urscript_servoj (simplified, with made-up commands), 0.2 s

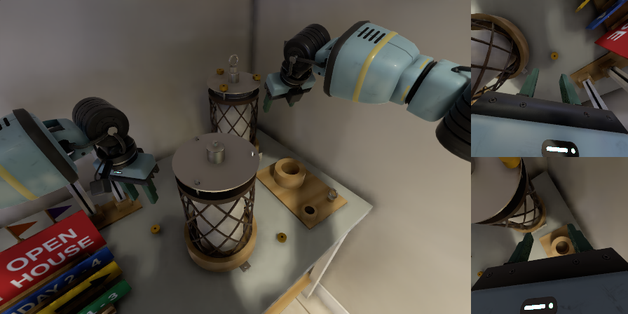R joints 119 31 -93 62 -102 68 27, 735 -268 1036, 50 -1 -87, 10 -99 7, 68. L joints 103 26 -80 83 -98 90 30, 562 118 936, 1 -8 -100, 44 89 -7, 42. Torso joints 437. Base. Head -12 41. Camera 179 -18 1356, 74 -16 -66, -21 -98 0
right: servoj([2.0797, 0.5420, -1.6226, 1.0865, -1.7864, 1.1813, 0.4783])
right: rq_move(97)
left: servoj([1.8004, 0.4572, -1.3897, 1.4531, -1.7038, 1.5775, 0.5202])
left: rq_move(158)
set_torso([0.437])
set_base([0.000, 0.000, 0.0000])
set_head([-0.2159, 0.7166])

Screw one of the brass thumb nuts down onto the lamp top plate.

left: servoj([1.7419, 0.4188, -1.4419, 1.3956, -1.7741, 1.5441, 0.6211])
set_base([0.000, 0.000, 0.0001])
